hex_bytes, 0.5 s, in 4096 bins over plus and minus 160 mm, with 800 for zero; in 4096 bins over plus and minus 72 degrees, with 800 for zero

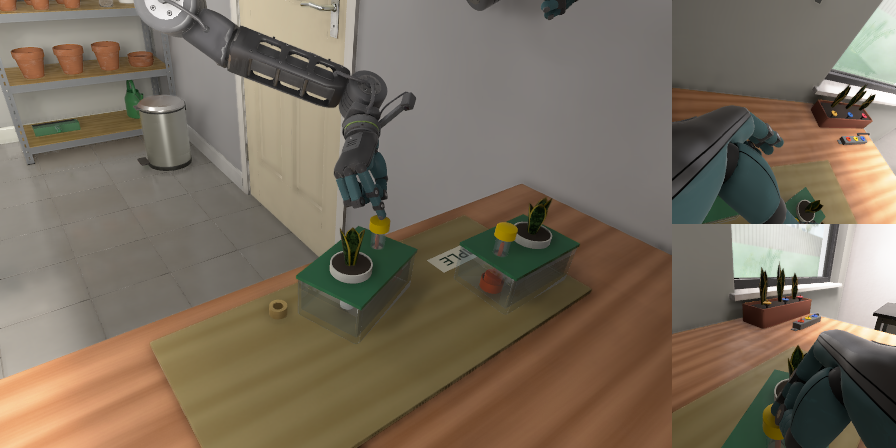R 86 388 650, 36 82 -44, -51 -22 -83, 0, tips 21 44 81, 18 45 123, 6 44 74, -10 40 67. L 260 53 740, -79 57 -25, -46 -27 85, 96, tips 15 12 123, 21 -106 124, 4 -106 125, -13 -107 122. Camera 541, 2 54 84, 100 -4 0

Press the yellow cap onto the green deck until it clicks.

88682C76C800800800FFF8008008007F481D805800800800800800800801800801800800800000800800800800800800800800800800800800
